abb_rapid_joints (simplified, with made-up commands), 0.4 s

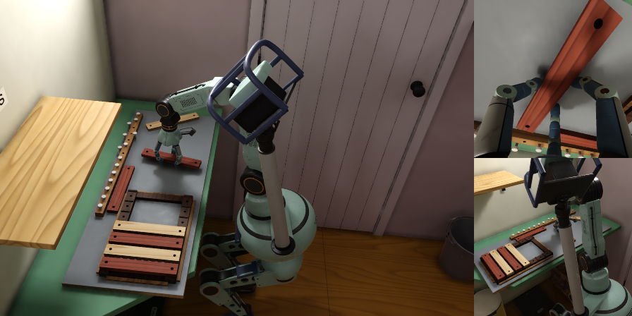R joints 25 -9 120 6 57 -101, 323 -135 55, 0 0 -100, 29 96 -1, 54, tips 0 -28 149, 31 23 148, -30 23 148. Torso joints 56. Base. Camera 182 1256 1262, -7 -76 -65, -100 3 6
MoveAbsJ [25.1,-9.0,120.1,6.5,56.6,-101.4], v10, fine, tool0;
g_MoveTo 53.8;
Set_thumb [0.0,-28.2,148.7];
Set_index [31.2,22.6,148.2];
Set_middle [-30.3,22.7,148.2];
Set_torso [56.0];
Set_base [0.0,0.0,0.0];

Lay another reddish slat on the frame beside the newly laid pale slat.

MoveAbsJ [12.2,-12.3,120.8,3.4,58.2,-89.6], v200, fine, tool0;
g_MoveTo 38.9;
Set_thumb [0.0,-10.3,141.7];
Set_index [26.4,15.0,146.9];
Set_middle [-24.7,13.7,146.3];
Set_base [-0.2,0.0,0.0];
